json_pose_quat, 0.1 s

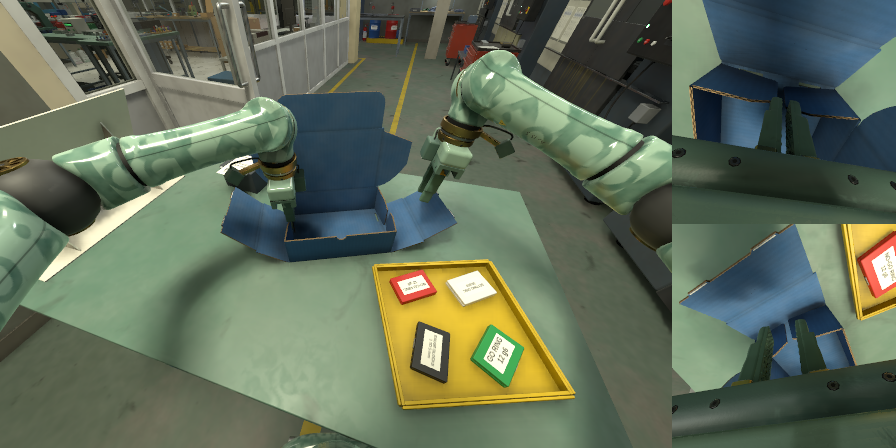R 578 -199 131, -3 17 -98, -99 16 5, 25. L 563 106 77, 5 0 -100, 99 13 5, 7. Base. Head 0 46. Camera 181 -1 439, 69 0 -72, 0 -100 0
{"right": {"position": [0.578, -0.199, 0.131], "rotation": [0.045, -0.643, 0.761, 0.074], "gripper": 0.025}, "left": {"position": [0.563, 0.106, 0.077], "rotation": [0.019, 0.658, 0.753, 0.014], "gripper": 0.007}, "base": [0.000, 0.000, 0.000], "head": [-0.001, 0.803]}

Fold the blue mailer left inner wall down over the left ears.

{"right": {"position": [0.580, -0.218, 0.130], "rotation": [0.049, -0.594, 0.794, 0.118], "gripper": 0.024}, "left": {"position": [0.564, 0.108, 0.069], "rotation": [0.017, 0.658, 0.753, 0.012], "gripper": 0.009}, "head": [0.001, 0.803]}
